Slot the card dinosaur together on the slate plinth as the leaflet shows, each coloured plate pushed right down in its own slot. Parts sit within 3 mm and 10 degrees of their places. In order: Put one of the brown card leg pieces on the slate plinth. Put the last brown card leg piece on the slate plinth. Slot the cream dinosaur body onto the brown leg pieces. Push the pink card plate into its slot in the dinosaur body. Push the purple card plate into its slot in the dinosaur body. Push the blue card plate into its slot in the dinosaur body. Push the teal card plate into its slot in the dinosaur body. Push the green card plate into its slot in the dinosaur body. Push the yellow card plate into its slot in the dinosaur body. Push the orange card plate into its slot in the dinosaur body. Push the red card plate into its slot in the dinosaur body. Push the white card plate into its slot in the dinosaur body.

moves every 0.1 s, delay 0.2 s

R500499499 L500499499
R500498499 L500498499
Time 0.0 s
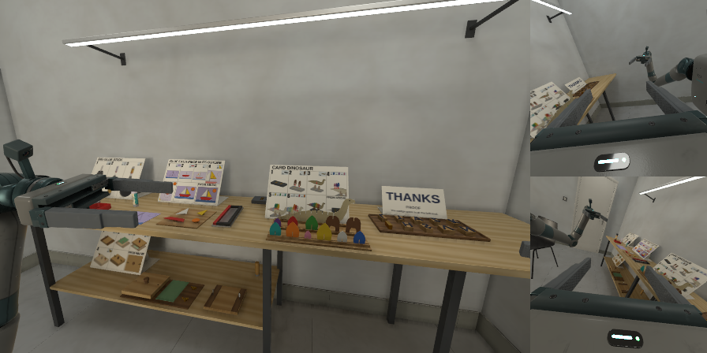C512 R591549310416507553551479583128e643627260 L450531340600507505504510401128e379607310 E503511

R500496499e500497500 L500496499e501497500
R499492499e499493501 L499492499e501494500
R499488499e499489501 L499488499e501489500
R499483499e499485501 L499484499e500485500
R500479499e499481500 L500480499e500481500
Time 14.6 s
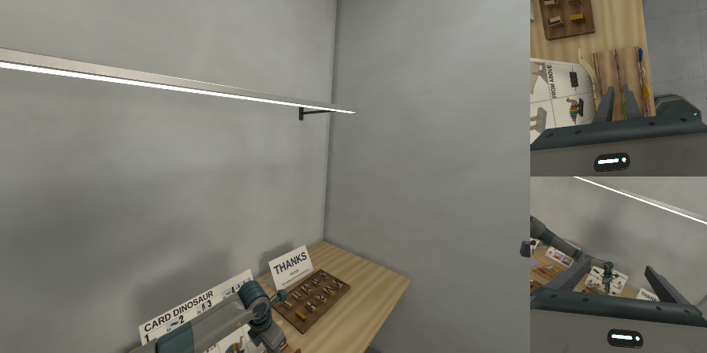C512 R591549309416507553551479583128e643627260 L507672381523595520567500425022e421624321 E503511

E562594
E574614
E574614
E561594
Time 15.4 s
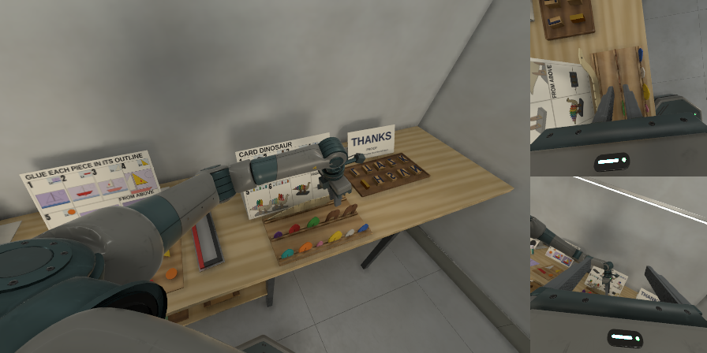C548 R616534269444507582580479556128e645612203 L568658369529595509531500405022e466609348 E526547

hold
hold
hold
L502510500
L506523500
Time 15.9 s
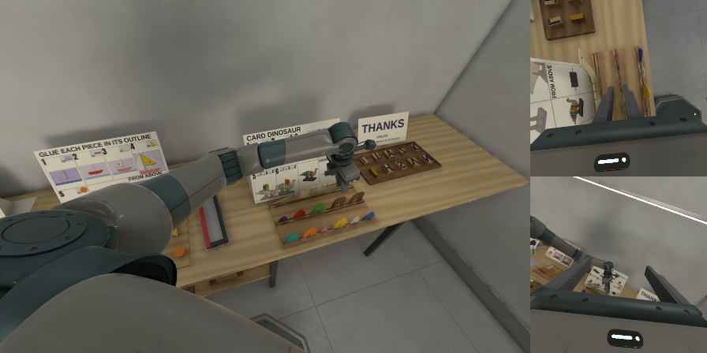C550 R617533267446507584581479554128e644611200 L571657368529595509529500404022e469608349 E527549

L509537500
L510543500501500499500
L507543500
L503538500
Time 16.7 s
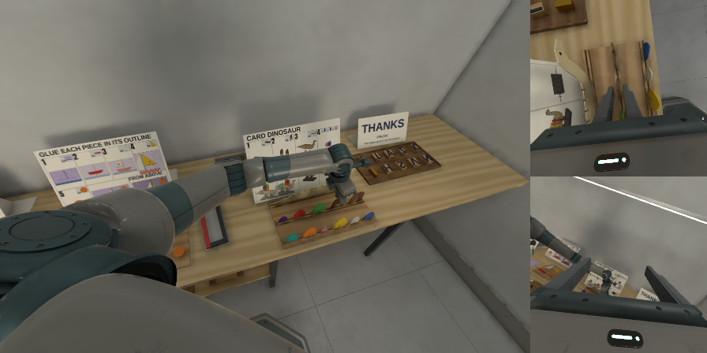C550 R617533267446507584581479554128e644611200 L575677368530595509529500404022e472615344 E527549

L499501499
hold
L499499499500500500478
hold
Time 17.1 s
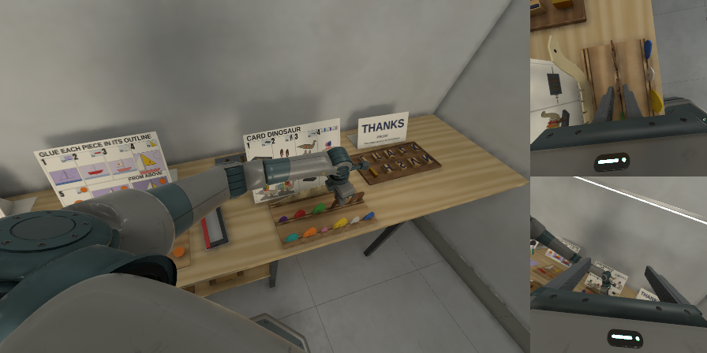C550 R617533267446507584581479554128e644611200 L575679368530595509529500404022e472616343 E527549

hold
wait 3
L498485500
L495471500e498493506
L482458502
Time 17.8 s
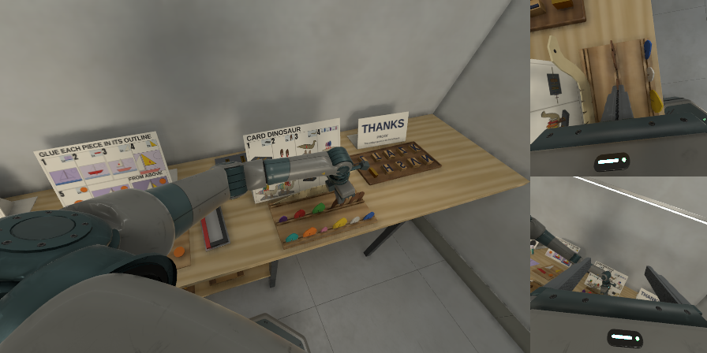C550 R617533267446507584581479554128e644611200 L575679368530595509529500404002e472616343 E527549

L467455503500498500500
L458462506500491500500
L456471506499484500500
L449478507499479500500
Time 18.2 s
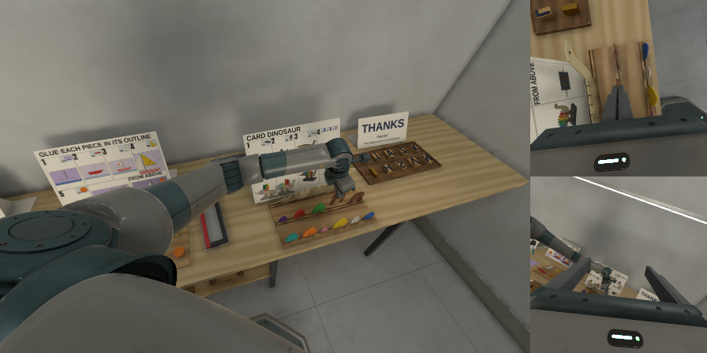C550 R617533267446507584581479554128e644611200 L571668369530595510529501404002e467613346 E527549

L441479508499477500500
L433477510500477500500
L428477509500477501500
L426476510500478501500
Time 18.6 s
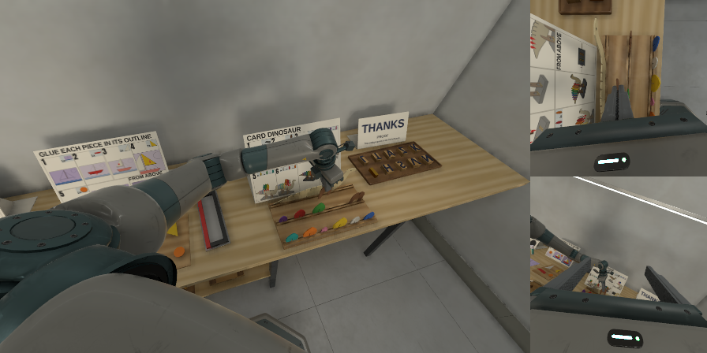C550 R617533267446507584581479554128e644611200 L556660371528595515548500412002e454613348 E527549

L426477510499478501500
L427477510499478501500
L427477509499477500500
L426477509500477500500e449491493
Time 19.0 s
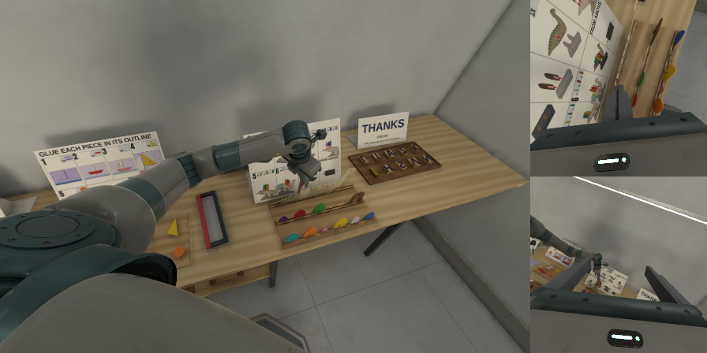C550 R617533267446507584581479554128e644611200 L533652374523595522568500427002e437612348 E527549

L426477510500477501500e448487493
L427477512500476501500e447476496
L429478515499476501500e448470497
L433480518499475500500
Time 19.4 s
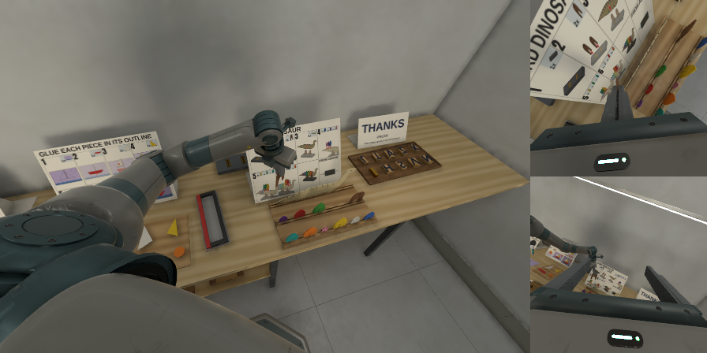C550 R618533267446507584581479554128e645611200 L510645377518595527584500446002e419609346 E527549

L437482521499475500500
L440483526500476500500
L441484532500478501500
L443486540500480501500
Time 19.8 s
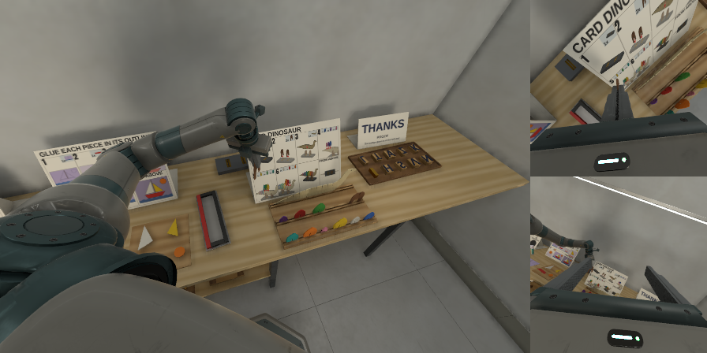C550 R618533267446507584581479554128e645612200 L489639382510595530596499470002e403600344 E527549

L446489547500481501500
L452492555500482500500
L458495561501482500500
L463497565501481500500
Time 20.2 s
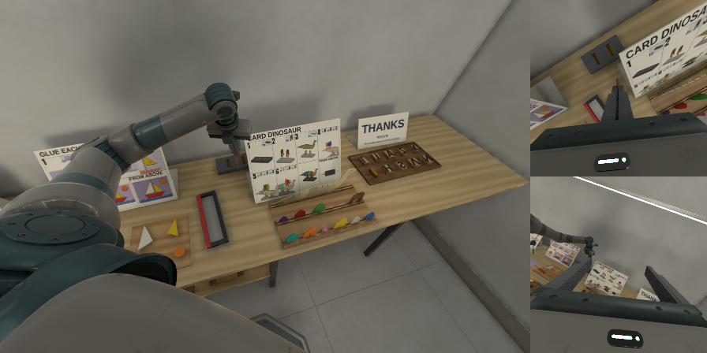C550 R618533267446507584581479554128e645612200 L471635394502595530600500494002e394594342 E527549

L467502566501480500500
L472512562501481501500
L476526555502483501500
L481543541502488501500
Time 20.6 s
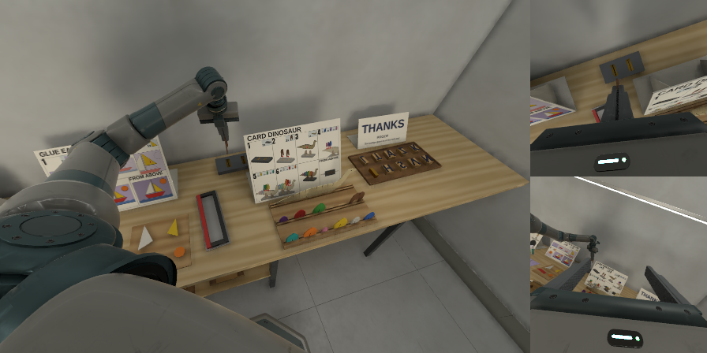C550 R618533267446507584581479554128e645612200 L458634414496596529599499515002e395591344 E527549

L487557528
L493567514
L498571506
L499565500
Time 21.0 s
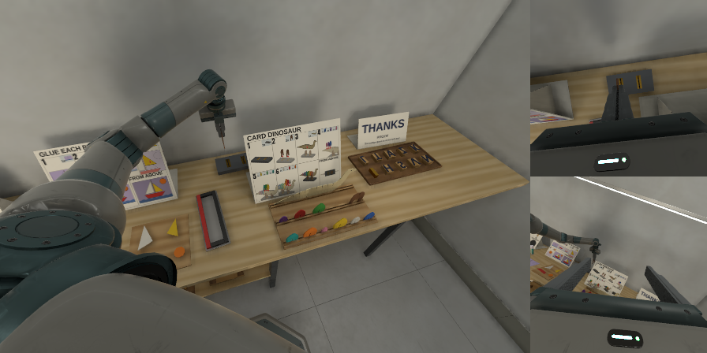C550 R618533267446507584581479554128e645612200 L451645429491595528595500530002e402594346 E527549

L501555499
L501540498
L500527498
L500514499
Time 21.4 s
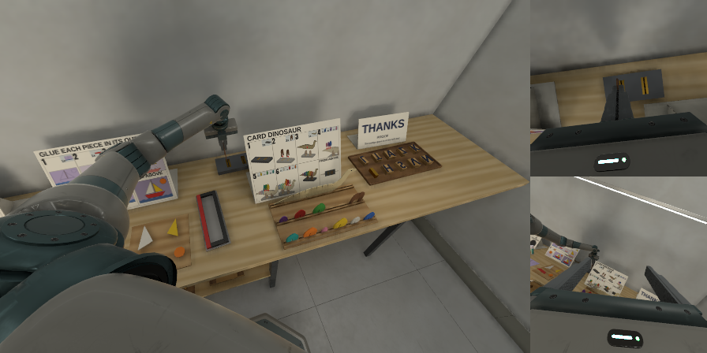C550 R618533267446507584581479554128e645612200 L451666431491595529595500530002e404602344 E527549

hold
hold
hold
hold
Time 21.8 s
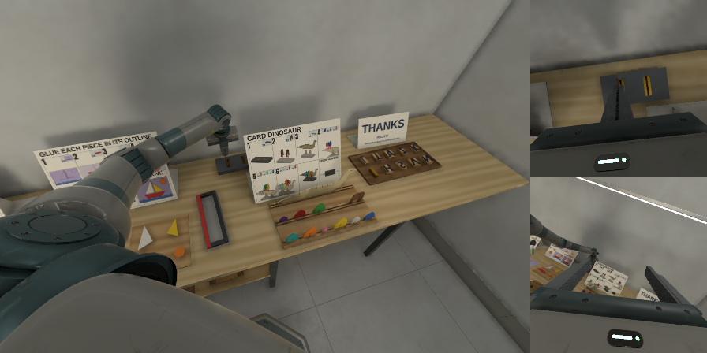C550 R618533267446507584581479554128e645612200 L451673431491595530595500530002e406605343 E527549

hold
L500499499
L501499499
hold
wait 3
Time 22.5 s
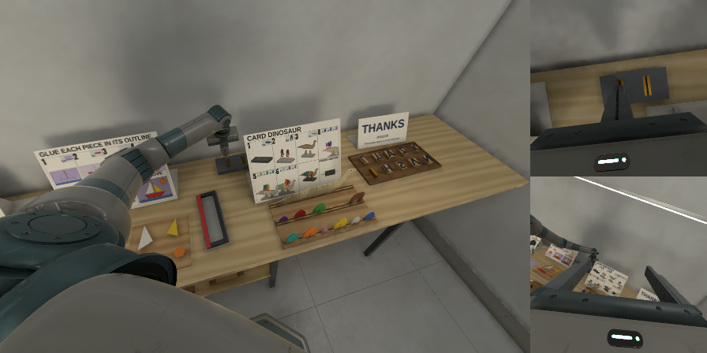C550 R618533267446507584581479554128e645612200 L451673431491595530595500530002e406605343 E527549

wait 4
L501499499
L503500499
L504501499
hold
L501501499
L500502499
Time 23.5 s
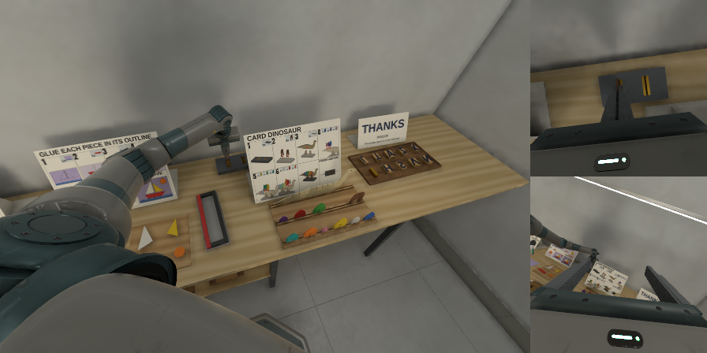C550 R618533267446507584581479554128e645612200 L452674431491595530595500530002e406605343 E527549

L500503499
L500504499
L500505499
L500506499
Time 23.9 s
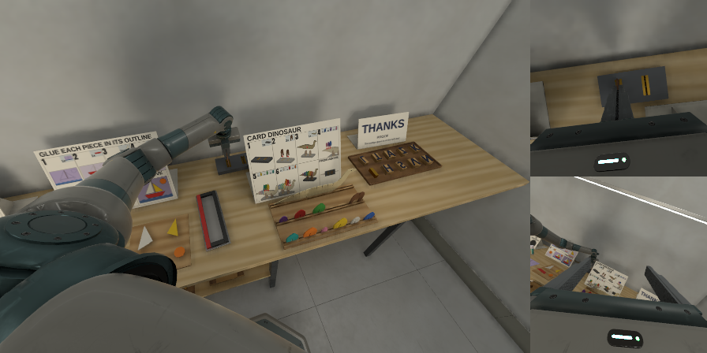C550 R618533267446507584581479554128e645612200 L452675431491595530595500530002e407605343 E527549

L499507499
L500507498
L500504498
L500502498
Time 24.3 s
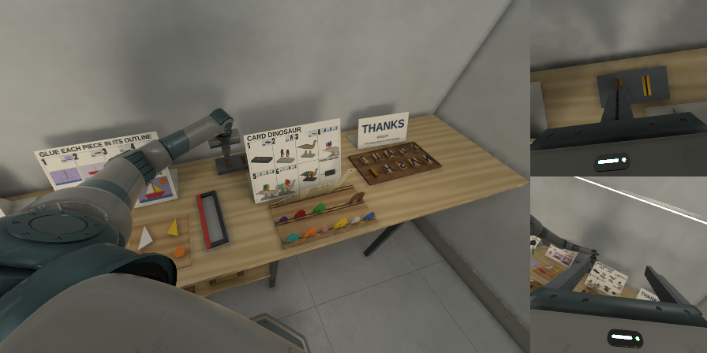C550 R618533267446507584581479554128e645612200 L452677431491595530595500530002e407606343 E527549

hold
hold
L500500499500500500514
L500500499500500500507
hold
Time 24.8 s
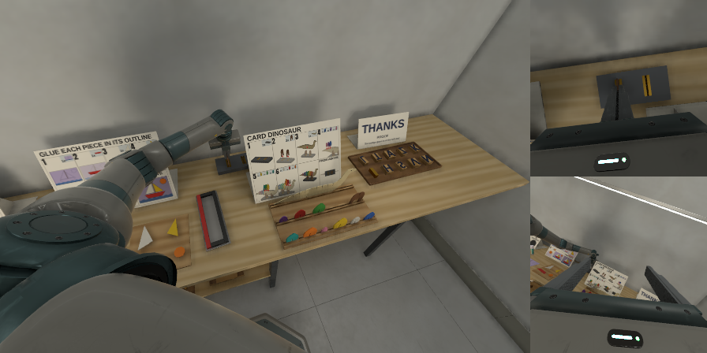C550 R618533267446507584581479554128e645612200 L452678431491595530595500530002e407606343 E527549

hold
L499491499
L499479499
L499462498
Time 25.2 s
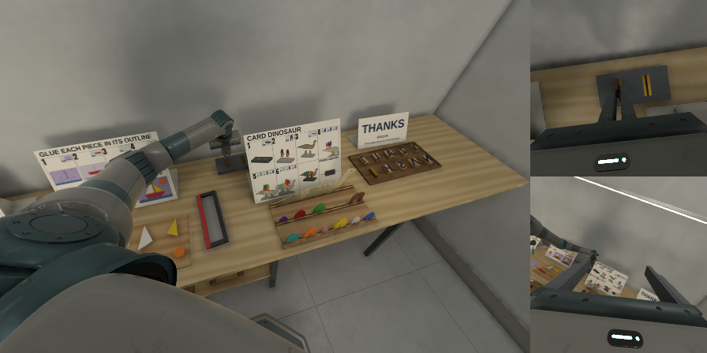C550 R618533267446507584581479554128e645612200 L452678431490595530595500530009e408607342 E527549

L500446497
L502438488
L507438476499501500500
L512449461499505500505
